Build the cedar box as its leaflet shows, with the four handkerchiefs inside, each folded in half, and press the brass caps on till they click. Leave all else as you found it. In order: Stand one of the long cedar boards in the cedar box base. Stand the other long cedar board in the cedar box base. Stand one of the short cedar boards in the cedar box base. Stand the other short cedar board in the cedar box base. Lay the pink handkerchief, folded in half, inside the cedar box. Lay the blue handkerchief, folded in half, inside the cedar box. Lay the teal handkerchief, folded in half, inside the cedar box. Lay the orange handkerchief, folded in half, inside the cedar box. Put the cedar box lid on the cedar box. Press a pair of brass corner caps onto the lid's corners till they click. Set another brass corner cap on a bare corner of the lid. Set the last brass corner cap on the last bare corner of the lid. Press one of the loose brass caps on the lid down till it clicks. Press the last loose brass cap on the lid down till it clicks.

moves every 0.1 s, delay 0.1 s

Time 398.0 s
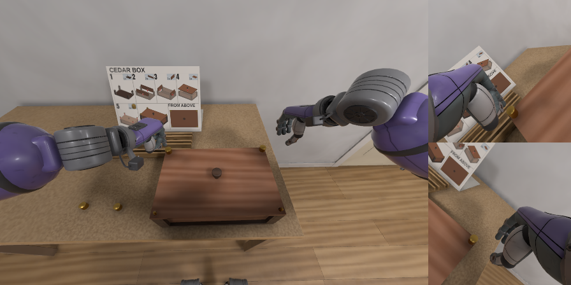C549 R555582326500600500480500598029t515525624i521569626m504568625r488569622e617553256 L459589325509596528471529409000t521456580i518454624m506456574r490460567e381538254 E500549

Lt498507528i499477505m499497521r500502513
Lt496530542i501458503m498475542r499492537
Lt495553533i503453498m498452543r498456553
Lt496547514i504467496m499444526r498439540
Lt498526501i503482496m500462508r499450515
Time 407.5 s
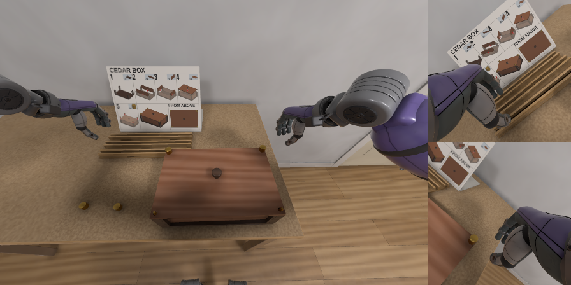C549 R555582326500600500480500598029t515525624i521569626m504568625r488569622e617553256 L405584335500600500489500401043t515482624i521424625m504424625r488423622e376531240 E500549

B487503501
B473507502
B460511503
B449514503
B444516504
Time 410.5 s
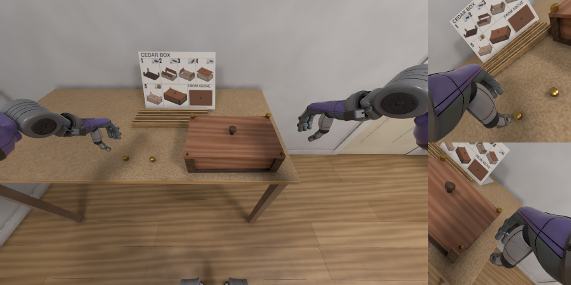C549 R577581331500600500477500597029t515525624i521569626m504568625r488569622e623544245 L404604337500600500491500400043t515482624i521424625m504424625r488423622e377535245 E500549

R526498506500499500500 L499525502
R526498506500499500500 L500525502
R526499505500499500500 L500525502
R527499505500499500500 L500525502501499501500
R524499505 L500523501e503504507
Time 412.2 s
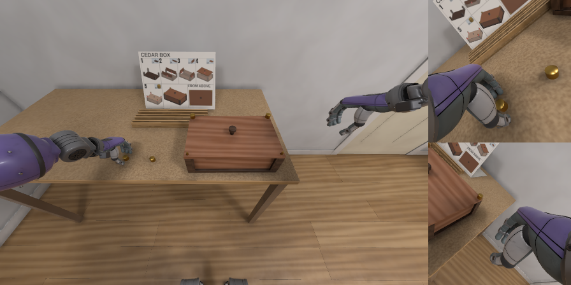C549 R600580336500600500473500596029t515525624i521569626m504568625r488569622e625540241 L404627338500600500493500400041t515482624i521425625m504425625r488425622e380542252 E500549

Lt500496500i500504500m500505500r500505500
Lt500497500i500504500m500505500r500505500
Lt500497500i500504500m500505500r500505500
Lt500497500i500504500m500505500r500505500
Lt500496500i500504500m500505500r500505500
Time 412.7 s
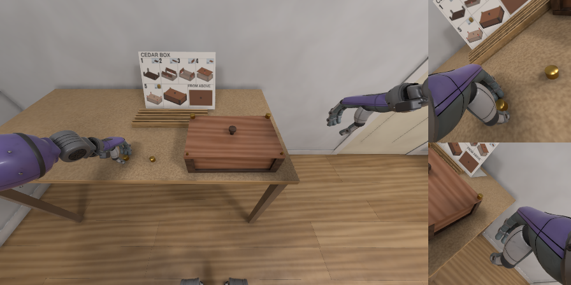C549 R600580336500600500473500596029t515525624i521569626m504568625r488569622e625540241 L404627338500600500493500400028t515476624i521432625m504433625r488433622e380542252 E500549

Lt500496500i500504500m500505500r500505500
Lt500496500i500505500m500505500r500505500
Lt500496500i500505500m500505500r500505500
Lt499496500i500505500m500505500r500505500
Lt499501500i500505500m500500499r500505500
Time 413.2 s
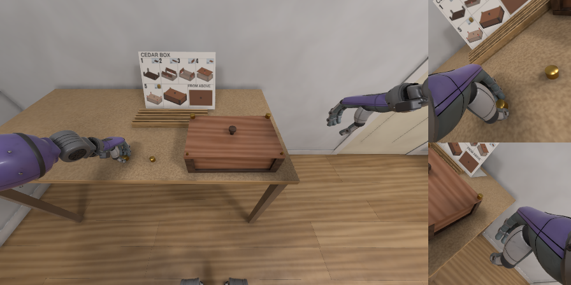C549 R600580336500600500473500596029t515525624i521569626m504568625r488569622e625540241 L404627338500600500493500400016t515471625i521440626m504440626r488442622e380542252 E500549

Lt500494499i500503499m500502499r500504500
Lt502482495i499507497m500505498
Lt503471490i499512495m500508497
Lt502478492i499511496
Lt502480493i500513496m501510497r500501500
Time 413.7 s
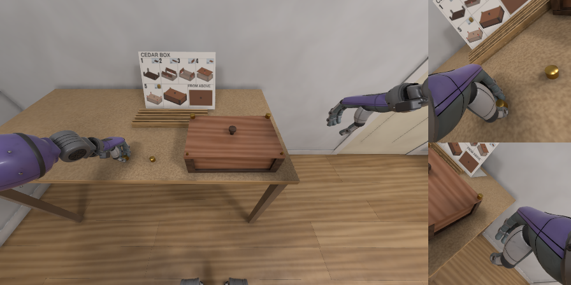C549 R600580336500600500473500596029t515525624i521569626m504568625r488569622e625540241 L404627338500600500493500400012t516467624i521441625m503440626r488446622e380542252 E500549

Lm501510496
Li499513495
Lt501480493
hold
hold
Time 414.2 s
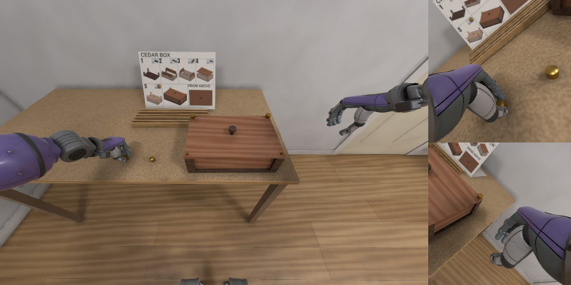C549 R600580336500600500473500596029t515525624i521569626m504568625r488569622e625540241 L404627338500600500493500400012t516468624i521441625m504440626r488447622e380542252 E500549

L500496500
L500491500
L500486500
L500482500
L500476500
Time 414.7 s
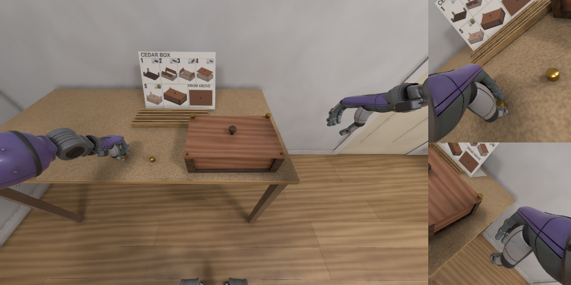C549 R600580336500600500473500596029t515525624i521569626m504568625r488569622e625540241 L404622338500600500493500400012t516468624i521441625m503440626r488447622e379540250 E500549

L501471500
L506467499
L511466497
L520470496500502500500
L527475494500504500500t501477491i500514494m501510495
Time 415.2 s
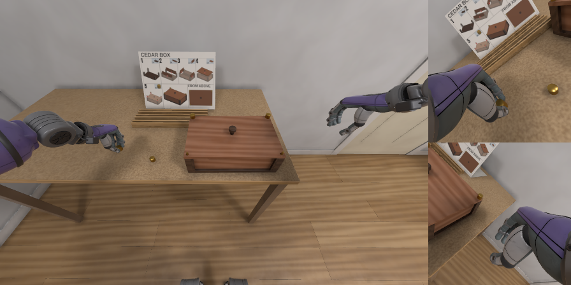C549 R600580336500600500473500596029t515525624i521569626m504568625r488569622e625540241 L407607337500600500492500400012t516468624i521441625m503440626r488447622e378536246 E500549

L531480493499505500500t501474490i499516494m501511495
L533482493499505499500t502472488i499517493m501512494
L534483493500505499500t502475490i499515494m501511495
L534483493500504500500t501480493i499512496m501510496e502494508
L534483493500504500500t501481493
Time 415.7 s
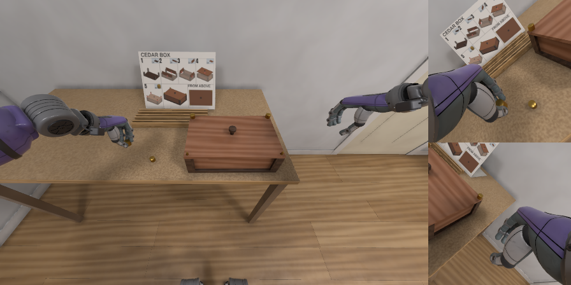C549 R600580336500600500473500596029t515525624i521569626m504568625r488569622e625540241 L425596333500600500484500401011t515467624i522442625m504440626r488447622e378534249 E500549

L535483493500504500500
L536486493500504500500
L536489494500504500500t501479492i500513495
L537493495499504500500t501480493i500512495
L539495496499505500500
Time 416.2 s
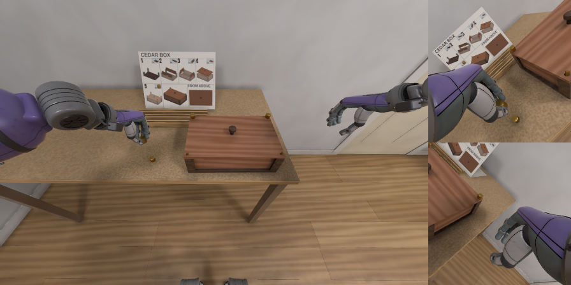C549 R600580336500600500473500596029t515525624i521569626m504568625r488569622e625540241 L446588330500600500476500403012t515468624i521442625m504440626r488447622e382533258 E500549

L539497497500505500500e515499526
L539499497500505499500e515499525
L538500497500504499500e518500526
L538500497500504500500
L538499498500504500500
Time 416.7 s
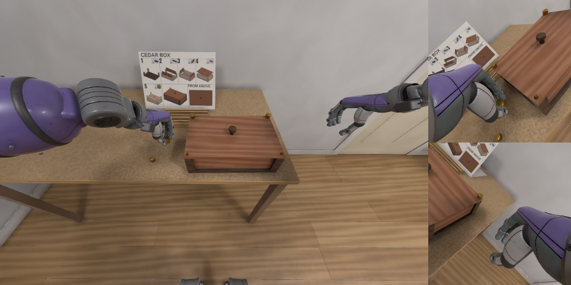C549 R600580336500600500473500596029t515525624i521569626m504568625r488569622e625540241 L466588328500600500468500405012t515468624i522442625m504440626r488447622e390534272 E500549

L540500497500504500500
L539499498500504500500
L539499497500505500500e525501524
L538500497500505500500e527499523
L539500497501504500500e529500522
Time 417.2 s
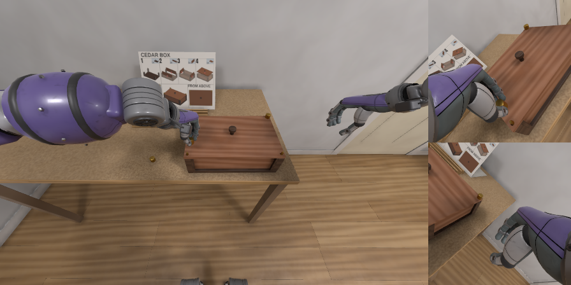C549 R600580336500600500473500596029t515525624i521569626m504568625r488569622e625540241 L485587327500600500461500408012t515468624i522442625m504440626r488447622e404535285 E500549

L539499498501504499500e529501520
L539499497500504499500
L538500497500504500500
L539499497500504500500
L539499497500504500500
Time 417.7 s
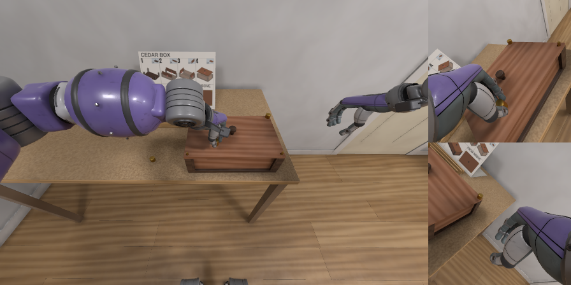C549 R600580336500600500473500596029t515525624i521569626m504568625r488569622e625540241 L508587326500600500454500411012t515468624i522442625m504440626r488447622e421536295 E500549

L539500497500505500500e533500512
L538500498500505500500e533499510
L539499498500505499500e535498509
L539500497500504499500t502480494m501511495
L539501497501504500500
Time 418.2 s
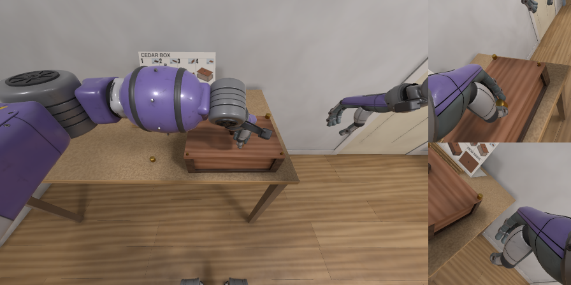C549 R600580336500600500473500596029t515525624i521569626m504568625r488569622e625540241 L527587325500600500447500415012t515468624i522442625m504440626r488447622e439536301 E500549

L539502499501504500500
L539503499500504500500
L539504499500504499500t502479492e536501500
L538505500500504499500t503476491i499512495m500512494
L534505500501504500500t503474489i499514494
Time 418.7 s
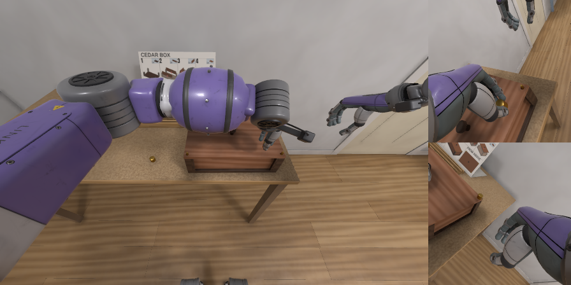C549 R600580336500600500473500596029t515525624i521569626m504568625r488569622e625540241 L547589324500600500441500419012t516468624i522442625m505440626r488447622e459537302 E500549

L530505500501504500500t503471487i498516493m500513493
L522506500t503472488
L515508500500502499500
L508509500t502476490i500515494m501512494
L503509500t500481494i500512496m501510496
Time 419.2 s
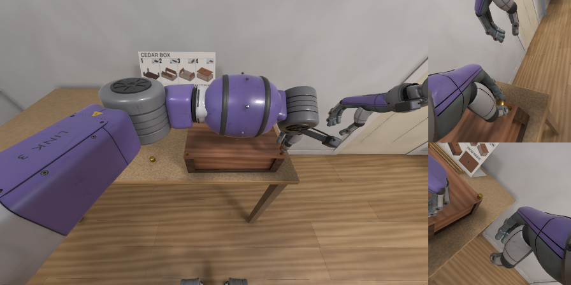C549 R600580336500600500473500596029t515525624i521569626m504568625r488569622e625540241 L560592325500600500437500423011t517467624i520441625m504441625r488447622e469540300 E500549

hold
L500502500t500481493
Lt500480493
hold
hold
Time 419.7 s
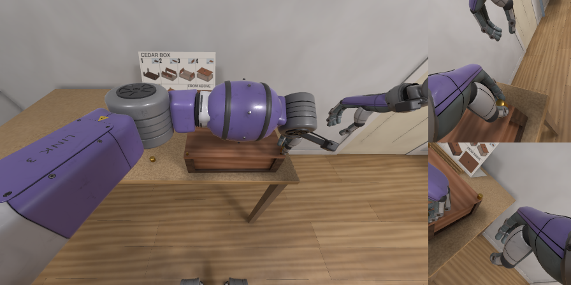C549 R600580336500600500473500596029t515525624i521569626m504568625r488569622e625540241 L560594324500600500436500423012t516468624i521441625m504441626r488447622e469541300 E500549

hold
hold
L500499501
hold
hold
L500500500
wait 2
L500501500
L500503500e501507499
L500504500e501509499
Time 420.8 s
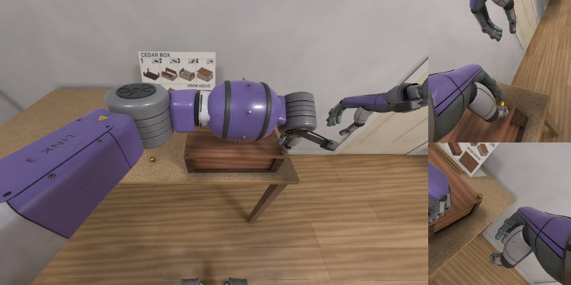C549 R600580336500600500473500596029t515525624i521569626m504568625r488569622e625540241 L560595325500600500436500423012t516468624i521441625m504441626r488447622e469542299 E500549

L500504500e501508499
L500504500e501506499
L500504500
L500505500
L500505500t499480493
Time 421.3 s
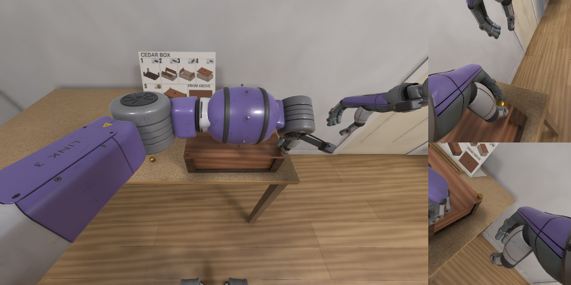C549 R600580336500600500473500596029t515525624i521569626m504568625r488569622e625540241 L561597325500600500436500423012t516468624i521441625m504441626r488447622e469545299 E500549

L500504500
L500503500
L500503501
hold
L499502500t500478492m501511495
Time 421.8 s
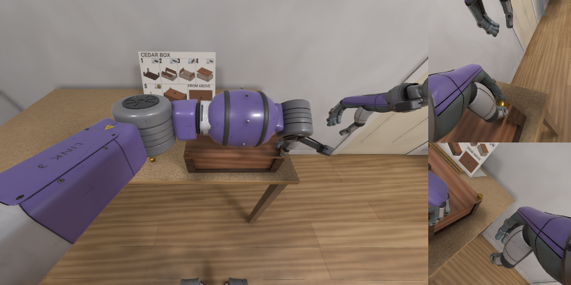C549 R600580336500600500473500596029t515525624i521569626m504568625r488569622e625540241 L561598325500600500436500423012t516468624i520442625m504441626r488447622e469546299 E500549

Lt500475491i500513495
Lt501473489i500515494m501512494
Lt501471488i499516493m500513493
Lt500485495i499508497m500507497
Lt500501500i499500500m500500501
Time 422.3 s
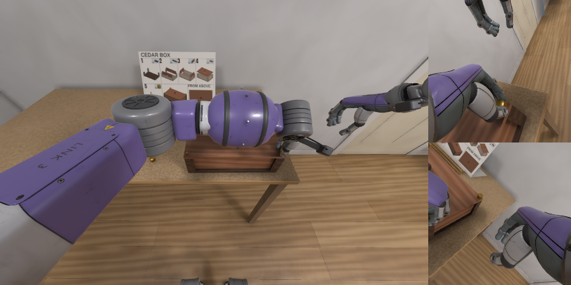C549 R600580336500600500473500596029t515525624i521569626m504568625r488569622e625540241 L561598325500600500436501423011t516468624i521442625m504441625r488447622e469546299 E500549

Lt500501500i500499500m501499500r500499500
R500500500 Lt500501500i500498500m500498500r500498500
Lt500501500i500498500m500498500r500497500
Lt500502500i500497500m500497500r500496500
Lt500508500i500490500m500491500r500489500
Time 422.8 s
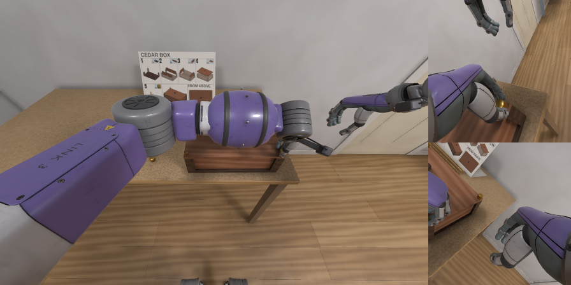C549 R600580336500600500473500596029t515525624i521569626m504568625r488569622e625540241 L560599325500600500436500423017t516471624i521439625m504438626r488444622e469546299 E500549

Lt500512500i500486500m500487499r500485500
Li500488500m500489500r500483500
Lt500505500r500490500
Lr500494500
Lm500499500
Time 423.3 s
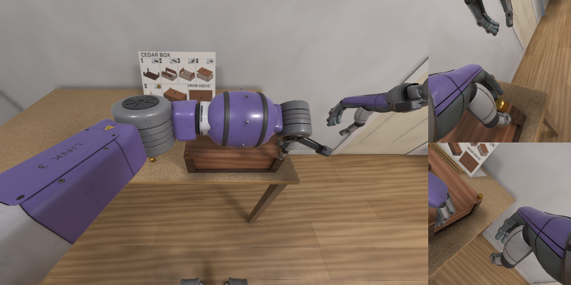C549 R600580336500600500473500596029t515525624i521569626m504568625r488569622e625540241 L560599325500600500436500423043t515483624i521424625m504424626r488425622e469546299 E500549

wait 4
Rt504502501i501504500m500501500
Rt527514498i502522500m500513504r499505501
Rt547534486i503545493m500542503r498526502
Rt546551469i504561477m500569487r497546496
Rt520558458i504549474m501564476r496557483
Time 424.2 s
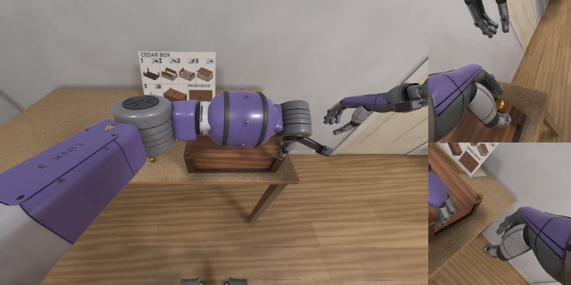C549 R600580336500600500473500596039t554546618i523603623m504598630r486586625e625540241 L560599325500600500436500423044t515483625i521424625m504424626r488423622e469546299 E500549

Rt493549462i502524483m501539476r497547476
Rt486528478i501508492m501515486
Rt491508495i499498502m500504496
Rt497493506i494478517m499479515r500494505
Rt495479512i490445528m499432520r502451520
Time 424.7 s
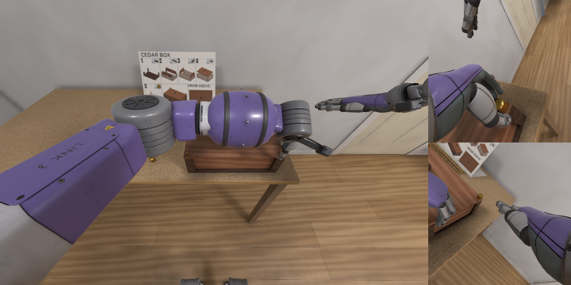C549 R600580336500600500473500596027t558602576i526638603m504651605r482642601e625540241 L560599325500600500436500423044t515483625i521424625m504424626r488423622e469546299 E500549

Rt485466511i493421520m501402488r506410500
Rt473457502i498433506m502423457r507414460
Rt473463495i500462497m503464453r504452448
Rt481476494i500488497r502488468
Rt491490497
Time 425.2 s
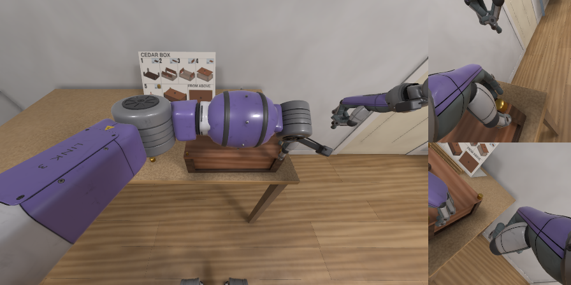C549 R600580336500600500473500596000t528548585i517551625m506544577r490540570e625540241 L560599325500600500436500423044t515483625i521424625m504424626r488423622e469546299 E500549

Rt494497497i500497499r500500496
Rt497499498 L500498500
R499500499501500501500i500499500 L500494500
R498500499502500501500t499500498 L500489500
R498500498502500501500 L500485500
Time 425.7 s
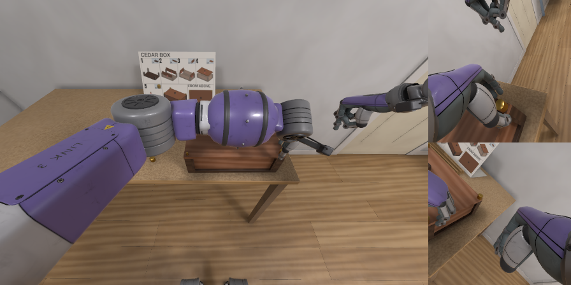C549 R600580335500600501473499596000t522544581i517548624m506544575r490540566e625540240 L560597325500600500436500423044t515483625i521424625m504424626r488423622e469545299 E500549

R497500497502499501500 L498480501
R496500497503499501500 L495476501
R496499496504499501500 L486479501500499500500
R495499496505499501500 L473487501500496500500e476491505
R495500496505499501500 L464495502500494501500e468495505
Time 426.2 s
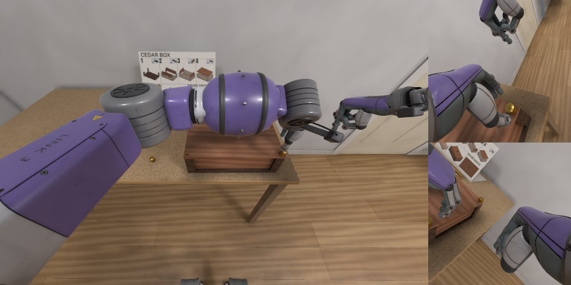C549 R598580334498600508471492596000t521544580i517548625m506544575r490540566e626535236 L554587325500600500438501421044t515483625i521424625m504424626r488423622e463540301 E500549

R494500496505499502500 L462498503500494500500e466498503
R494500495505499502500 L462499503499495500500e466499502
R495499495505500502500 L462498502499495500500
R494501495505499502500 L461499502500495501500
R494499496505499501500 L461498503500495501500
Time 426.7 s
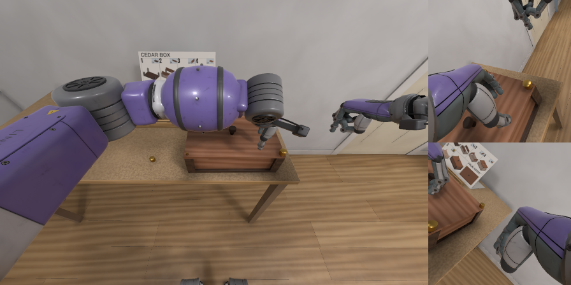C549 R595579332495599516471483594000t521544580i517548625m506544575r490540566e627528231 L536585326501600500446501416044t515483625i521424625m504424626r488423622e444539301 E500549

R493500496505499501500 L462499502499495501500
R492501495505499502500 L462499502499495500500e466497493
R492501495505499502500 L461498502500495500500
R491501496505499502500 L462497503500495500500
R489502496504499501500 L461499503500495500500
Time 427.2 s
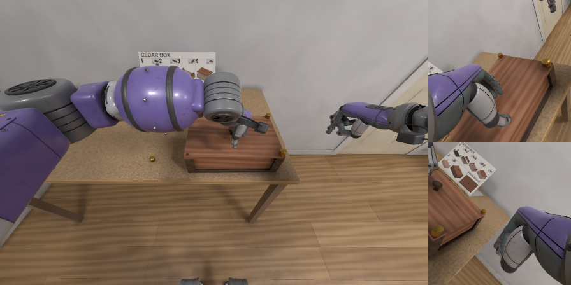C549 R591580330492597525470474592000t521544580i517548625m506544575r490540566e627523228 L515585327500600500454501411044t515483625i521424625m504424626r488423622e426539297 E500549

R488502496 L462499502500495501500
R488501496 L463499502500495501500e470495487
R489501497 L462499503499495500500
R489502498500499500500 L462500504499495500500
R488502498 L462501504500495500500
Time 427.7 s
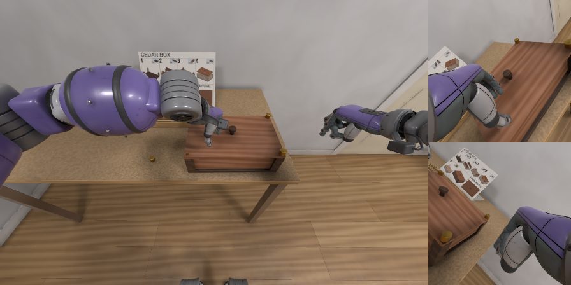C549 R585580328491596527469471591000t521544580i517548625m506544575r490540566e627523227 L495584328500600500462500407044t515483625i521424625m504424626r488423622e409538289 E500549

R488503498 L462502504500496500500
R488503498 L462502505500496501500
R488502497 L462503506500496501500e475497478
R489502498 L462504506500496500500e477496477
R488503498500499500500 L463504505500496500500e478497477
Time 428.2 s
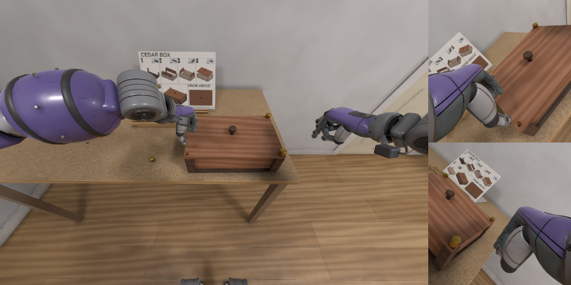C549 R578582327491596527468471590000t521544580i517548625m506544575r490540566e627526229 L474585331500600500470500405044t515483625i521424625m504424626r488423622e395537277 E500549

R488503498 L463504505500496500500e480498477
R488502498 L462503506500496500500
R488502498 L462503506500496500500
R488503497 L462504505500496500500
R489502497 L462504505500496500500
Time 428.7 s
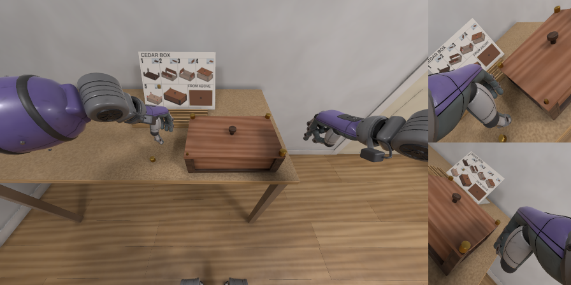C549 R572583326490596527468471590000t521544580i517548625m506544575r490540566e627529231 L454587334500600500477500403044t515483625i521424625m504424626r488423622e386537264 E500549

R489502498500499500500 L463506505500496500500
R488503498 L463509505500495500500
R488503498 L469516505
R488503498 L477526504500498501500
R488503498 L486533502
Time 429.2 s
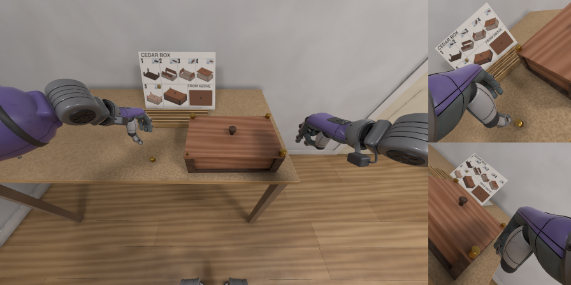C549 R566584325490596527467471590000t521544580i517548625m506544575r490540566e627534233 L436593336500600500483500401044t515483625i521424625m504424626r488423622e381538256 E500549

R489503498500499500500 L494536501500500500500e502508502
R490505498 L499538500e503509504
R493508499 L501538500e504512505
R495510499 L500537500e505513505
R498510499 L500533500
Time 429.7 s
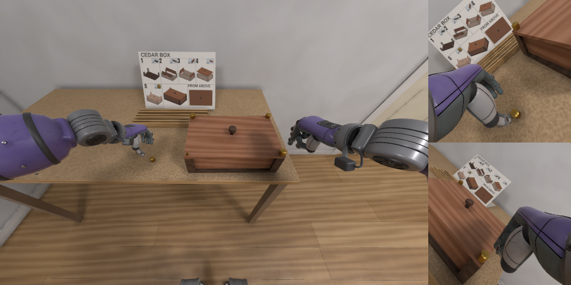C549 R561587324490596527466471589000t521544580i517548625m506544575r490540566e626538235 L434613336500600500484500401044t515483625i521424625m504424626r488423622e383543257 E500549

R500509500 L500527500
R500508500 L500523499
R500506500 L500518500
R500504500 L500513500
R500503500 L500508500
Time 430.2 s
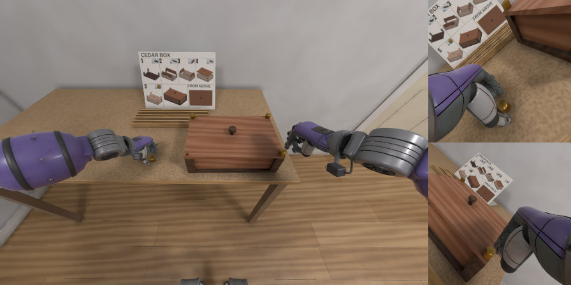C549 R561592324490596527466471589000t521544580i517548625m506544575r490540566e626540236 L433626336500600500484500401044t515483625i521424625m504424626r488423622e385548259 E500549

hold
hold
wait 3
R501499501
hold
hold
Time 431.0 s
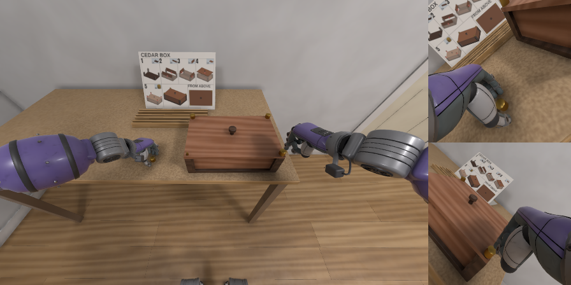C549 R561592324490596527466471589000t521544580i517548625m506544575r490540566e626540236 L434627336500600500484500401044t515483625i521424625m504424626r488423622e385549259 E500549

hold
R499501500 Lt500494500i500505500m500506500r500505500
R499502500
R499503501 Lt499495500i500505500m500506500r500505500
R500504501 Lt499495500i500505500m500506500r500505500
R500505501 Lt500496500i500505500m500506500r500505500
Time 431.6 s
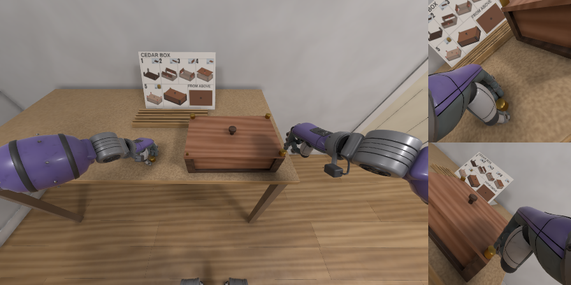C549 R561593324490596527466471590000t521544580i517548625m506544575r490540566e626541236 L433627336500600500484500401030t515476625i521430625m504431626r488430622e385549259 E500549

R499505501 Lt500495500i500505500m500506500r500505500
R499504500 Lt500495500i500505500m500506500r500505500
R500504500 Lt500495500i500505500m500506500r500505500
R500505500 Lt500495500i500505500m500506500r500506500
R500506500 Lt500500499i500505500m500501499r500506500
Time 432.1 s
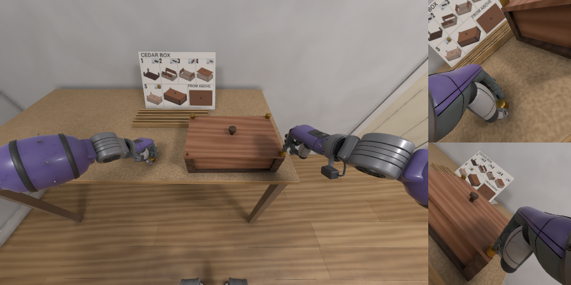C549 R560595325490596527466471589000t521544580i517548624m506544575r490540566e625542237 L433627336500600500484500401017t515471625i521438626m504440626r488438622e385549259 E500549

R500507500 Lt500497499i500501500m500502499r500507500
R500509500 L501501501t501485496i499506498m500505498
R501511500 Lt503474491i499511495m500508497
R501512499 L500500501t503468487i499516493m500511495
R501513499 Lt502473489i499515494m501510495
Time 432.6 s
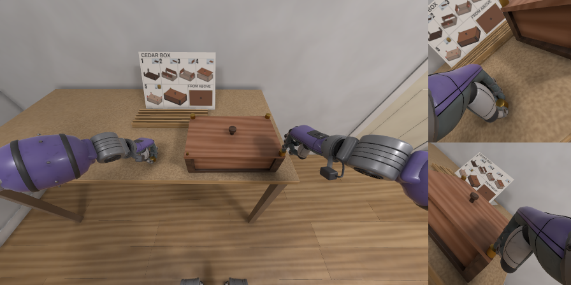C549 R560595325489595529466469589000t521544580i517548624m506544575r490540566e625542237 L434627337500600500484500401012t516467624i521439625m503440626r488445622e385549260 E500549

R501514500 Lt501481493i499511496m501509496
hold
hold
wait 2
L501500502
Ri500501500 L501500503
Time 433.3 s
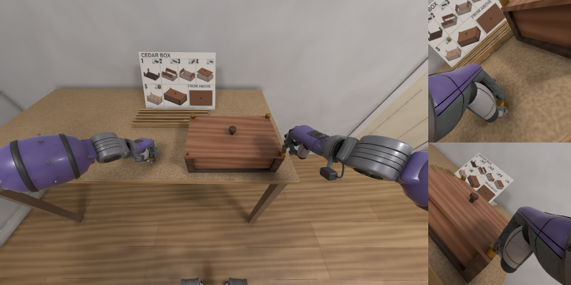C549 R560595325489595529466469589000t521544580i517547624m506544575r490540566e625542237 L434627337500600500484500401013t516467624i521439625m504440626r488445622e385549260 E500549

hold
Ri500501500
Ri500503501
Ri499504501
L500498501
L500496501
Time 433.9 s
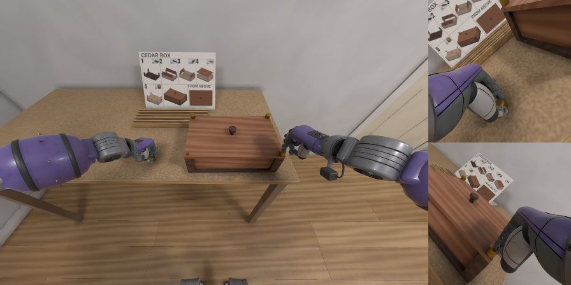C549 R560595325489595529466469589000t521544580i517549624m506544575r490540566e625542237 L434627337500600500484500401013t516467624i521439625m504440626r488445622e385549260 E500549

R501513500i500499500 L500492501t500481493
R501512500i499505502 L501489501
R501511500i500499500 L501485502
Ri500501500 L501482502
R501509500i500499499 L501478502
